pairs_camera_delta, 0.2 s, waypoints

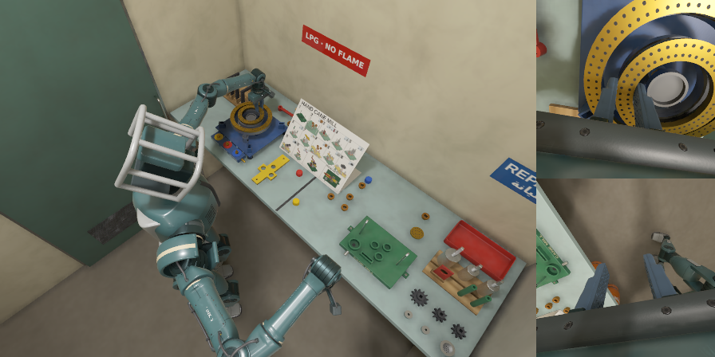R 151 349 943, 2 56 83, -85 45 -28, 46. L -48 -386 1663, 1 56 83, -73 57 -37, 22. Base. Camera 2153, -2 -56 -83

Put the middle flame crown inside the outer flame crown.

R: position x=+0 y=+0 z=+0 | L: position x=+0 y=+4 z=+3 rotation rx=-0.1 ry=-0.1 rz=+0.1 grip=-22 | base forward=+0 left=+0 turn_left=+0.0
